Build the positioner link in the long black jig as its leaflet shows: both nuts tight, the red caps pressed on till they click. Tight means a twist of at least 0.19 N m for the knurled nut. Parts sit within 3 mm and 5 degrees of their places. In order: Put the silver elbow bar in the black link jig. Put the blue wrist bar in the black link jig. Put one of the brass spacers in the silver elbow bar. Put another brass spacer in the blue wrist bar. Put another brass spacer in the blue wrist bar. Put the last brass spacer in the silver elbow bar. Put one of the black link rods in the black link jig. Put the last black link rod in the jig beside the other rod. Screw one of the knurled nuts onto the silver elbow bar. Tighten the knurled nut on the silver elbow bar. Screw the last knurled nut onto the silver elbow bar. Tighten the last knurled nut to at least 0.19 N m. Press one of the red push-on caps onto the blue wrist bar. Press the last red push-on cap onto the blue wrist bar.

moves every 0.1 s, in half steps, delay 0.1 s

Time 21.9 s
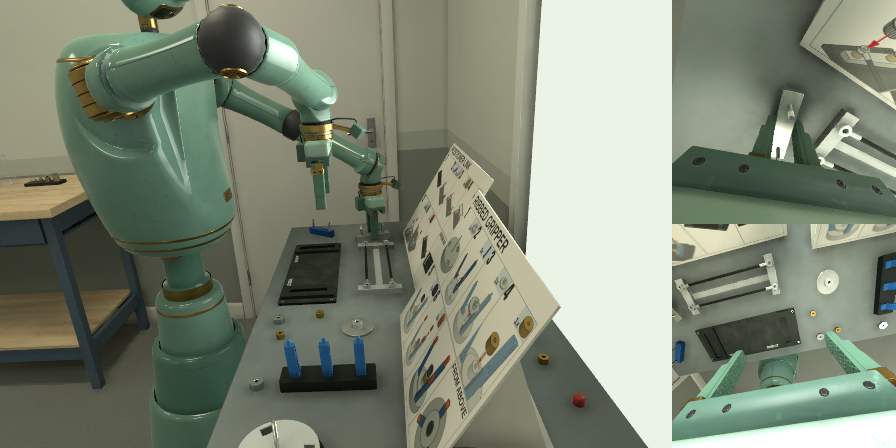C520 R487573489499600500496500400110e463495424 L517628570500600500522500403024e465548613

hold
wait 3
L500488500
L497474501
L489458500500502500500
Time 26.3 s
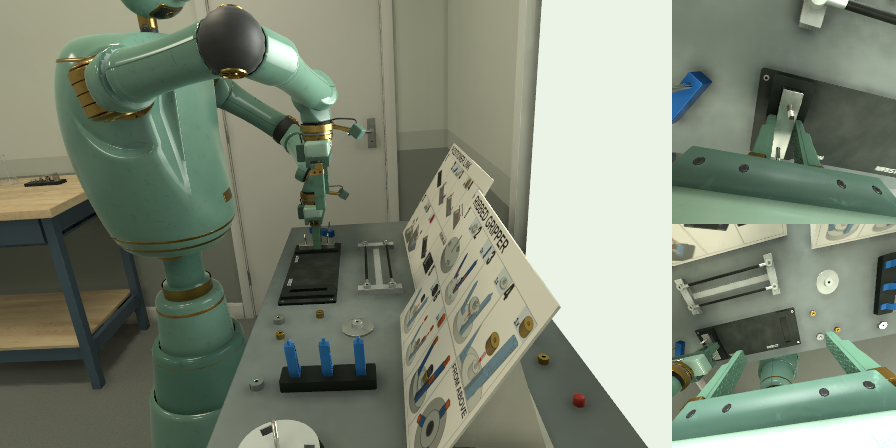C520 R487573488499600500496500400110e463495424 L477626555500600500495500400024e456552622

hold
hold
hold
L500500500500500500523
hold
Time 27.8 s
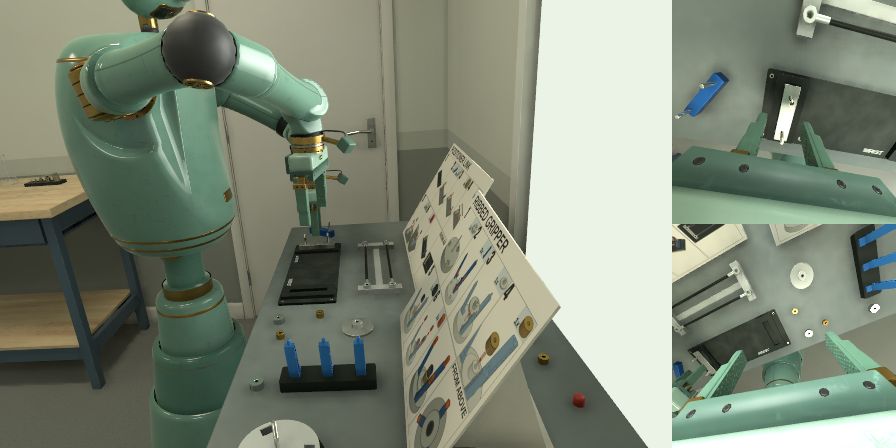C520 R481577472499600500472500404110e455497412 L477613556500600500492500400047e458547625

R455530376500552500500 L521418559502530501500
R455530374498552499500 L529438575500536500500
R455530374497552501500 L520468582499538502500
R455530376497552501500 L506496581502538501500
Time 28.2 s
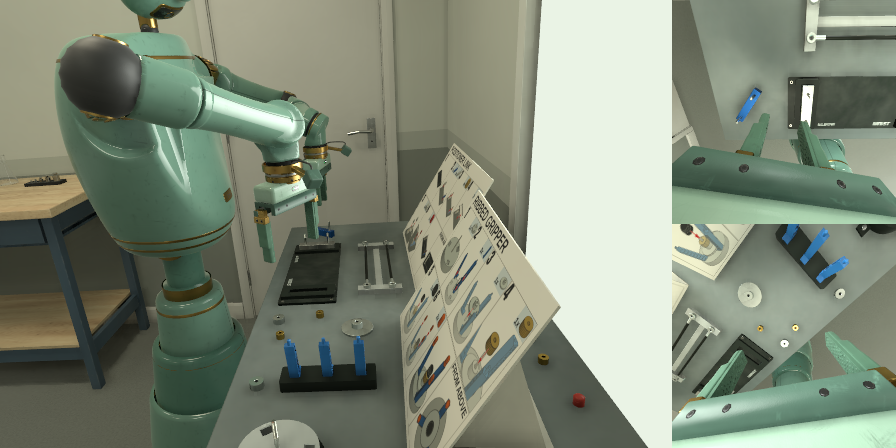C520 R471584445500600501437501422110e431503394 L482597570501600499468500405041e457535636

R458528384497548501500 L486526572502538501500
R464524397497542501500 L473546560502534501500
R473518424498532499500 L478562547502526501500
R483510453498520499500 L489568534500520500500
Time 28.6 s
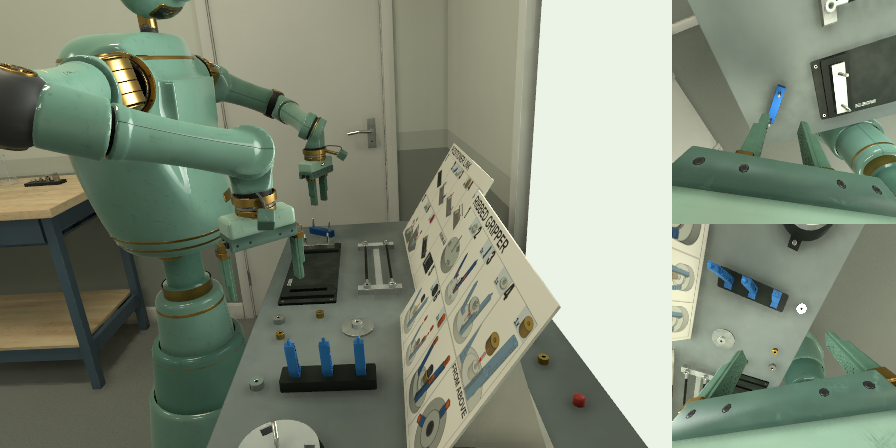C520 R463590422500600501415500448110e406509387 L479605584500600500444500417041e446533646

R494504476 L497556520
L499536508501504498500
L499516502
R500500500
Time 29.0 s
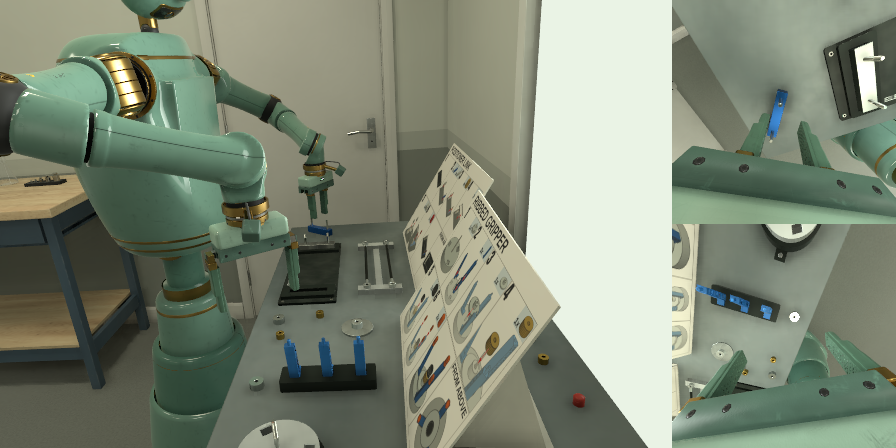C520 R462591417500600500412500453110e400510387 L478615588500600500438500421041e442537647

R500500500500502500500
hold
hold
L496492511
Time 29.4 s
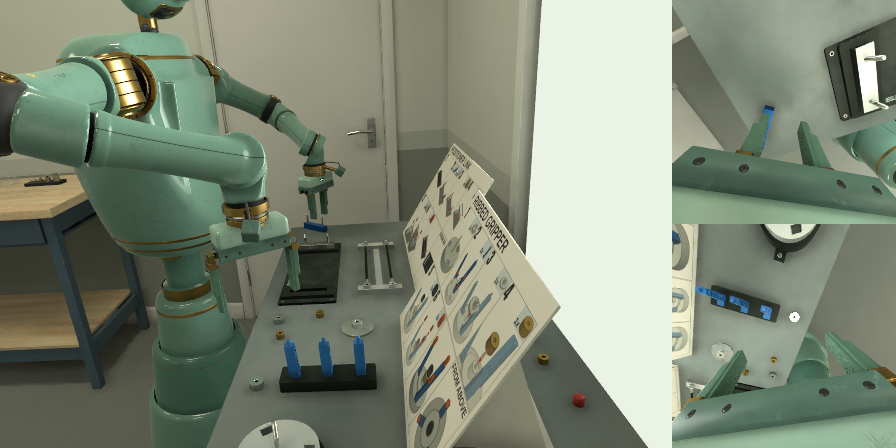C520 R462591417500600500411500454110e401510387 L478615588500600500438500421041e442537647

L491486524500502500500
L483480540500504500500
L479480550500506500500
L481494544500506500500
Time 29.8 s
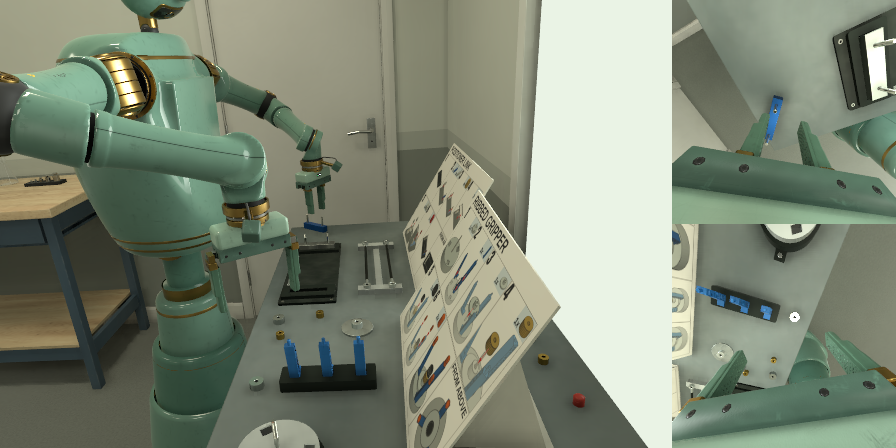C520 R462591417500600500411500454110e401510387 L476612595500600500437501423041e438534651

L485510533499504502500
L493518519
L499518508
L499512502
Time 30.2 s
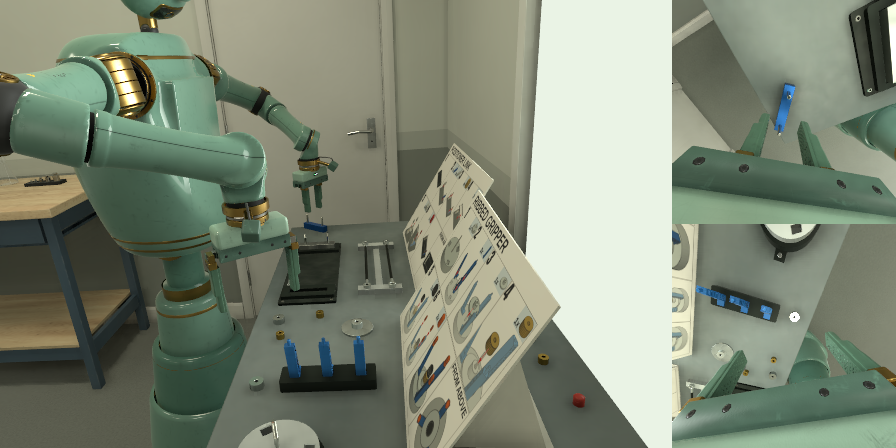C520 R462591417500600500411500454110e401510387 L474614601500600500435500424041e433530655

hold
hold
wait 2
L501506498
L501516498
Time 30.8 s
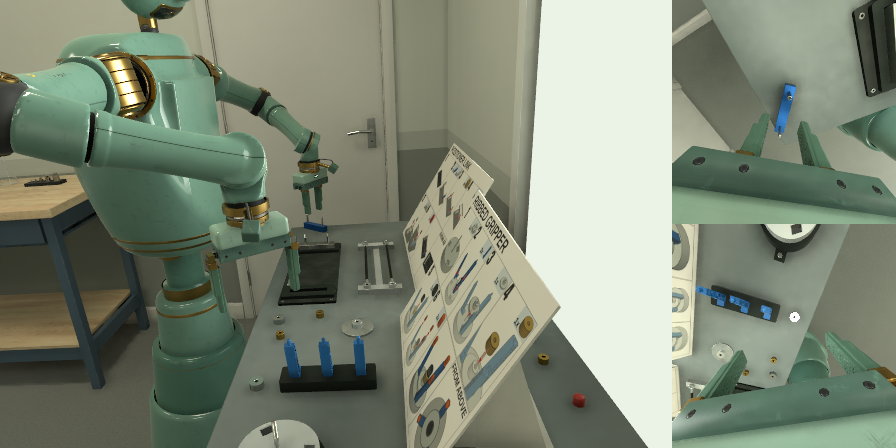C520 R462591417500600500411500454110e401510387 L474615601500600500435500424041e433531654

L501528498
L501536498
L500540500
L499538502
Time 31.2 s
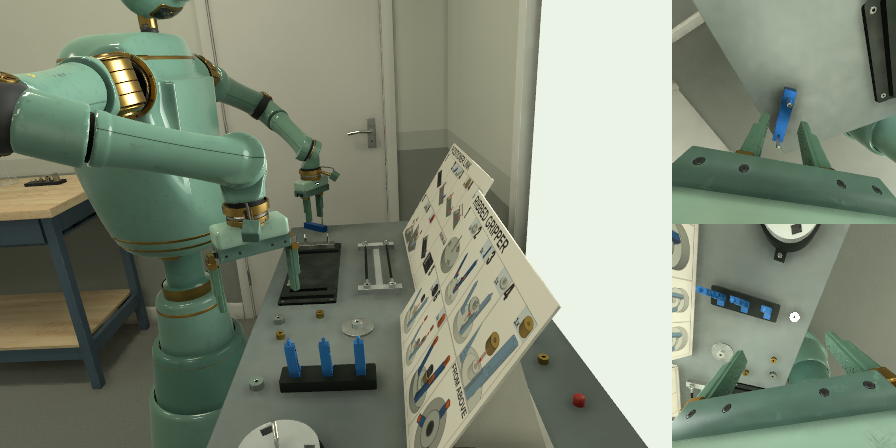C520 R462591417500600500411500454110e401510387 L474622600500600500435500424041e434534653

L498528499
L498516499
L500508500
hold
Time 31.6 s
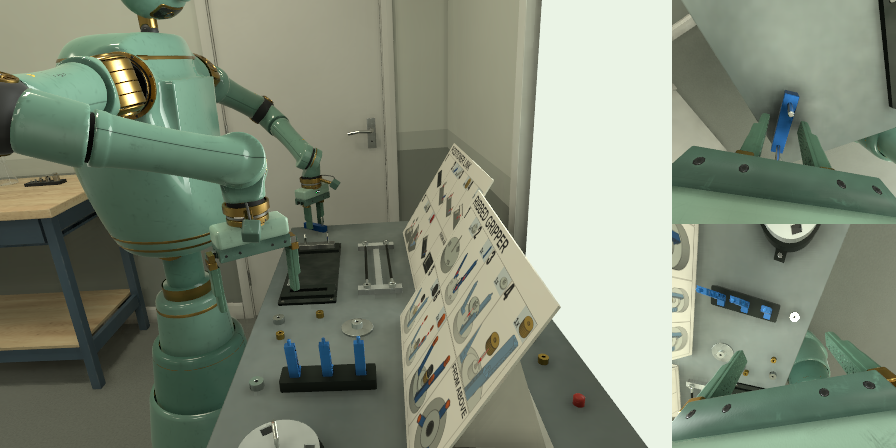C520 R462591417500600500411500454110e401510387 L474628601500600500435500424041e435537651

hold
L498498499500502500460
hold
hold
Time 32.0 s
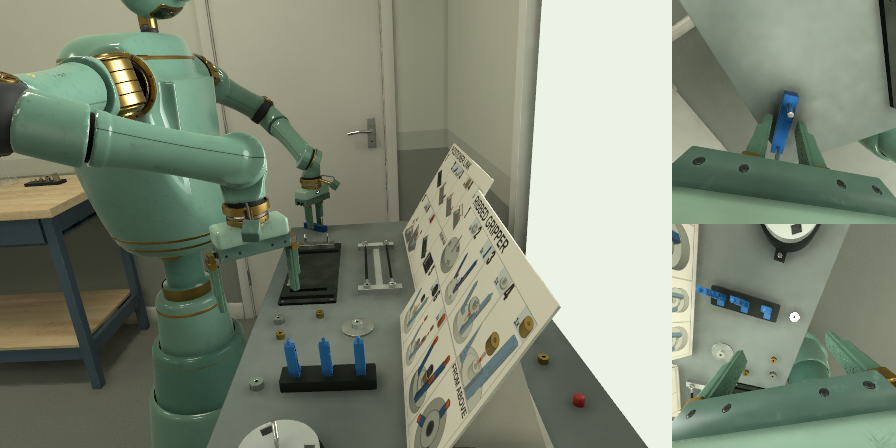C520 R462591417500600500411500454110e401510387 L474628600500600500434500425019e435538651

hold
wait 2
L500486500
L501472498
L500454487500498500500
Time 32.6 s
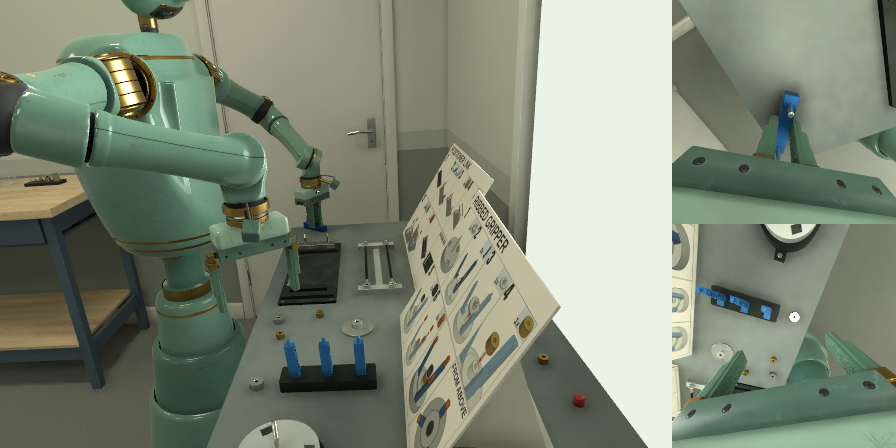C520 R462591417500600500411500454110e401510387 L474627600500600500434500425017e435537651

L499442468500496500500
L500442436500492500500
L502446409500488500500
L501454389500486500500
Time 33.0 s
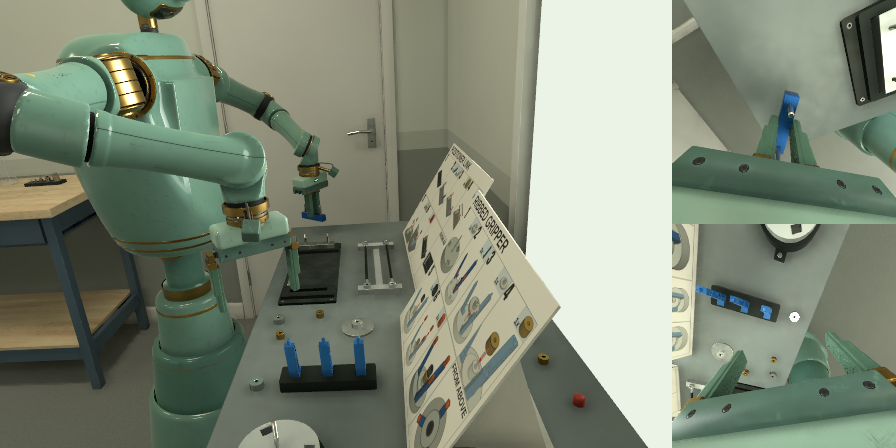C520 R462591417500600500411500454110e401510387 L474616593500600500437500423017e437535651

L500462376500486500500
L500468370500484500500
L500474370500480500500
L500482370500478500500
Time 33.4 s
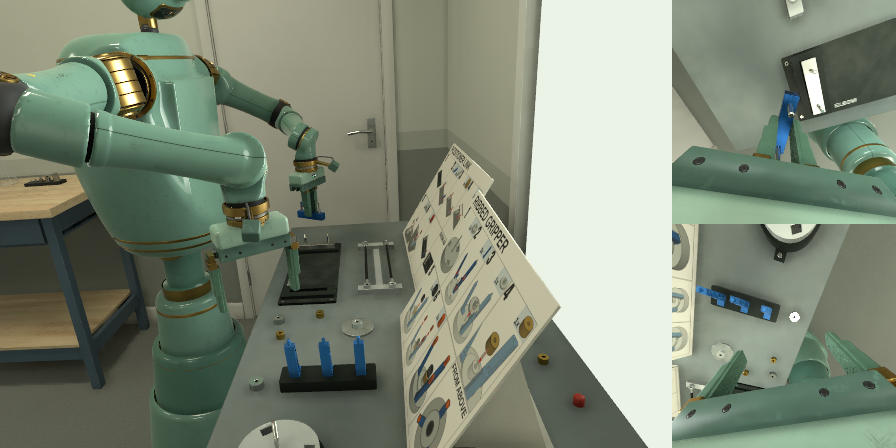C520 R462591417500600500411500454110e401510387 L474607567500600500446500416017e453542636

L498490369497478501500
L496500368497480501500
L498508369498482499500
L500514368498482499500
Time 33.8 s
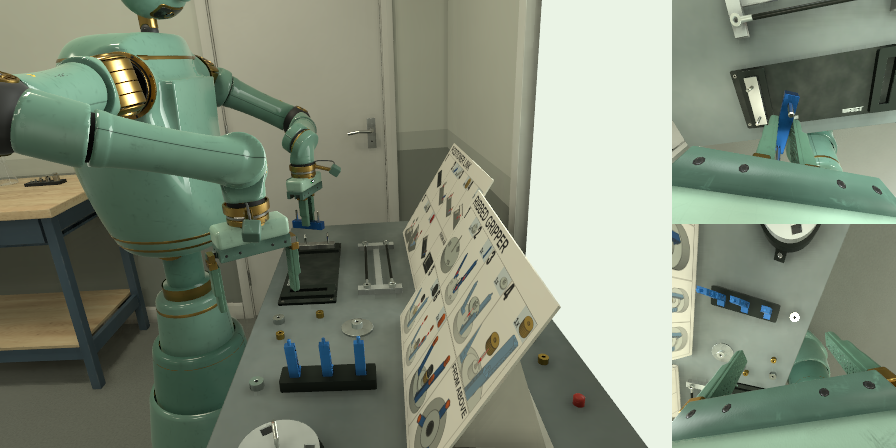C520 R462591417500600500411500454110e401510387 L473605538499600501460500408017e467546610

L502520368498478499500
L501526372498474499500
L503530379496470499500
L504536397497470497500
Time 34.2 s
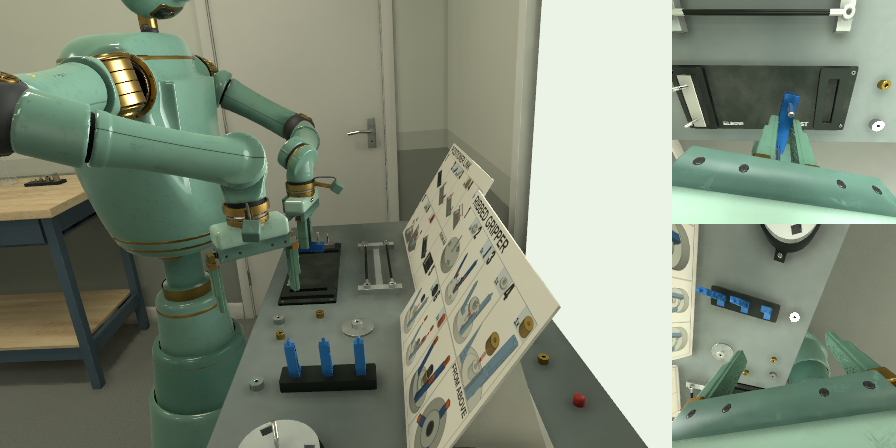C520 R462591417500600500411500454110e401510387 L473609509499600501476501403017e470548581

L504538420499474497500
L502532454498484499500
L501524479496492499500
L501514496
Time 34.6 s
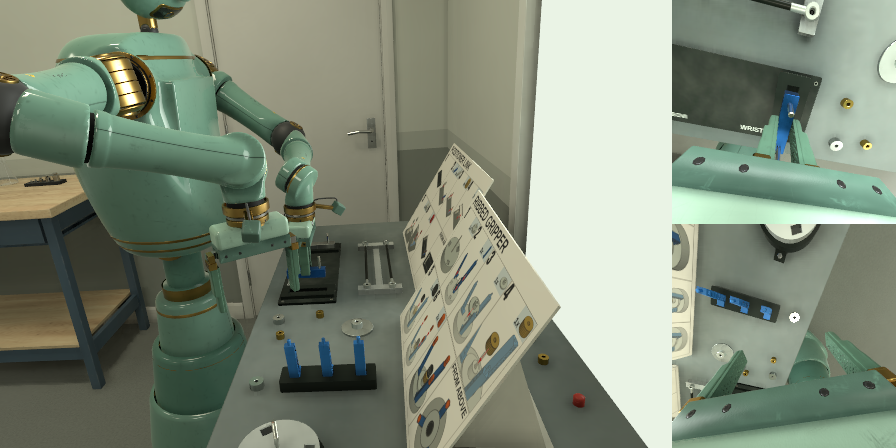C520 R462591417500600500411500454110e401510387 L473617491500600501494501400017e464551562

hold
hold
L500500500
hold
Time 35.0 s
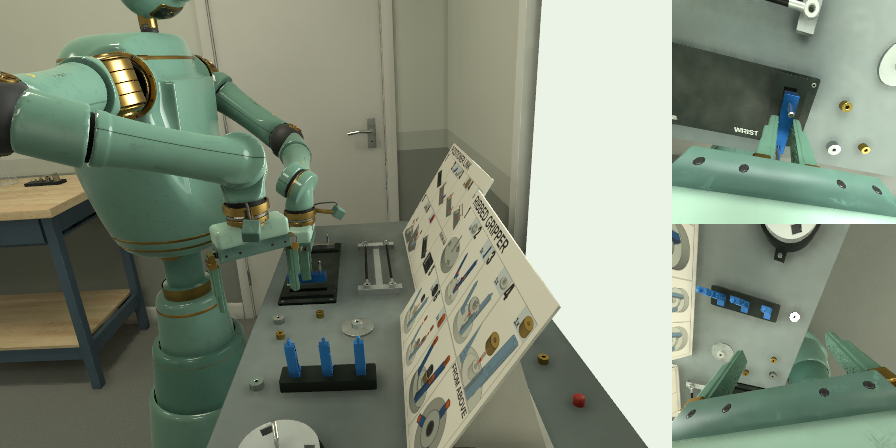C520 R462591417500600500411500454110e401510387 L473618490500600500495500400017e463552561

hold
hold
L499502502
L499506502
L500510500
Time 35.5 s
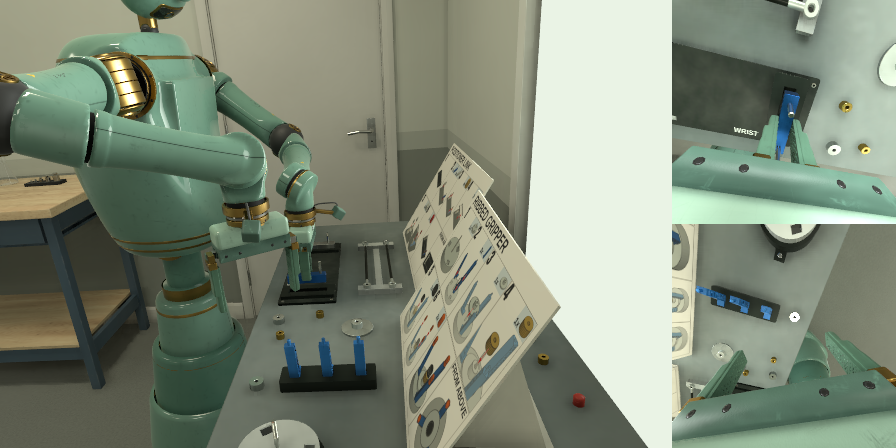C520 R462591417500600500411500454110e401510387 L473619490500600500495500400017e463552561

L500510500
L499510502
L499510502
L500510500
